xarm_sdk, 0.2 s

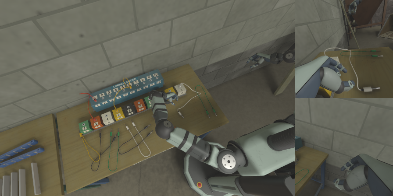R 506 -305 1074, 7 57 -82, 99 -14 -1, 15, tips 13 20 104, 12 59 106, 6 36 62, -8 34 55. L 510 214 917, -49 -33 -81, -55 84 -1, 15, tips 13 -20 105, 12 -59 106, 5 -36 62, -8 -34 55. Base. Camera 113 517 1915, 45 -12 -89, -36 -93 -6
right.set_servo_cartesian([505.5, -305.3, 1074.2, -179.5, -35.2, 81.9])
right.set_gripper_position(162)
right.move_thumb(12.5, 19.8, 104.4)
right.move_index(12.5, 59.3, 105.5)
right.move_middle(5.6, 36.1, 61.8)
right.move_ring(-8.4, 34.0, 55.3)
left.set_servo_cartesian([509.9, 213.6, 917.3, -179.3, -35.9, -147.3])
left.set_gripper_position(160)
left.move_thumb(12.7, -19.8, 104.6)
left.move_index(12.4, -58.8, 105.7)
left.move_middle(5.1, -36.2, 62.2)
left.move_ring(-8.2, -33.8, 55.3)
base.move(0.0, 0.0, 0.0)

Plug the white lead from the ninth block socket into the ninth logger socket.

right.set_servo_cartesian([505.6, -305.6, 1074.1, -179.5, -35.2, 81.9])
right.set_gripper_position(159)
right.move_thumb(12.5, 19.2, 104.8)
right.move_index(12.4, 59.0, 105.5)
right.move_middle(5.6, 36.2, 62.0)
right.move_ring(-8.4, 34.2, 55.1)
left.set_servo_cartesian([508.5, 205.0, 889.4, -179.1, -35.6, -156.8])
left.move_thumb(12.9, -19.3, 104.6)
left.move_index(12.2, -58.6, 105.7)
left.move_middle(5.0, -36.2, 62.2)
left.move_ring(-8.2, -33.8, 55.0)
